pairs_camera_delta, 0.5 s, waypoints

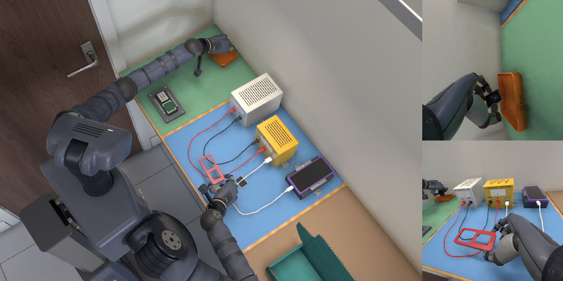R 26 143 1531, -32 -27 91, 89 -42 19, 29, tips 14 17 124, 15 76 125, 6 45 63, -10 43 56, -22 41 51. L 40 -400 1798, 3 -34 94, -100 -3 2, 15, tips 18 -27 106, 17 -70 108, 6 -45 63, -10 -43 56, -22 -42 51. Base. Camera 2372, 0 -42 -91

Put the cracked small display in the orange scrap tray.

R: position x=+0 y=+0 z=+0 grip=-15 thumb thumb_x=+1 thumb_y=+22 thumb_z=-4 index index_x=+2 index_y=-22 index_z=-5 middle middle_x=+0 middle_y=+0 middle_z=+0 ring ring_x=+0 ring_y=-1 ring_z=+0 little little_x=+1 little_y=+0 little_z=+0 | L: position x=-1 y=+16 z=+23 rotation rx=+0.0 ry=+0.2 rz=+0.5 grip=-15 thumb thumb_x=+0 thumb_y=-8 thumb_z=-3 index index_x=+2 index_y=+8 index_z=-3 middle middle_x=+0 middle_y=+0 middle_z=+0 ring ring_x=+0 ring_y=+0 ring_z=+1 little little_x=+1 little_y=+0 little_z=+0 | base forward=+0 left=+0 turn_left=+0.0
